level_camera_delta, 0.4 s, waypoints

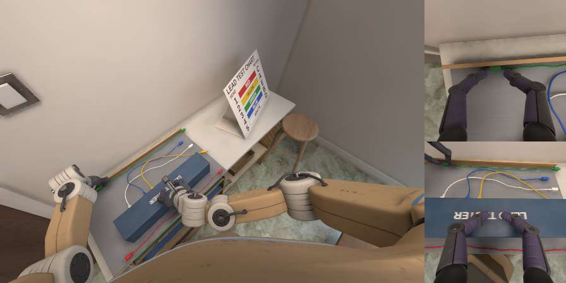R -166 629 242, -51 69 52, 71 0 70, 22, tips 0 -20 146, 0 19 147. L -480 701 264, -23 94 25, 73 0 68, 29, tips 0 23 146, 0 -23 147. Base. Camera 737, 0 81 59, 100 0 0

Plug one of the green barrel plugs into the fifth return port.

R503510500499500498497t500501500i500500501 L499505501500500500498t500498500i500502500 B500500500
